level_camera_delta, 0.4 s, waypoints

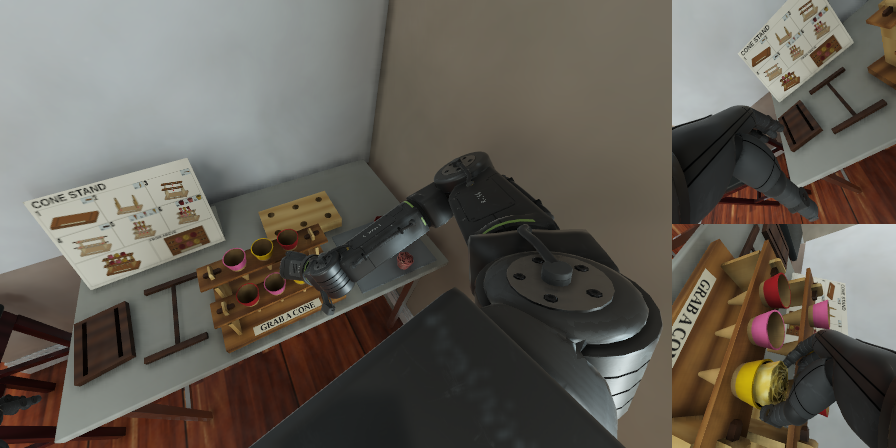R -96 598 326, 4 83 56, -100 0 7, 32, tips 12 8 104, 13 69 106, 5 36 59, -8 34 52, -18 33 47. L -471 511 -6, 0 100 0, 57 0 -82, 81, tips 13 10 103, 18 -89 104, 3 -89 105, -11 -90 102, -24 -88 86. Base. Head -34 52. Camera 774, 0 78 62, 100 0 0

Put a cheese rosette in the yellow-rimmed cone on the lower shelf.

R500507500500500500502t500498500i500502500m500500500r500500500l501500500 L500500500 B500500500 E501500
